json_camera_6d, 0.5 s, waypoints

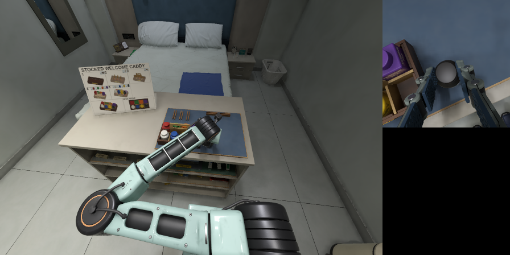R 98 56 734, 17 19 97, 95 24 -21, 33. Base. Camera 1462, 0 -64 -76
{"arm": {"position": [0.098, 0.056, 0.734], "rotation": [0.266, -0.954, 0.137, 0.950, 0.235, -0.207], "gripper": 0.033}, "base": [0.000, 0.000, 0.000]}

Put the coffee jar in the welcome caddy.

{"arm": {"position": [0.094, 0.029, 0.703], "rotation": [0.258, -0.956, 0.139, 0.953, 0.228, -0.201], "gripper": 0.000}, "base": [0.000, 0.000, 0.000]}
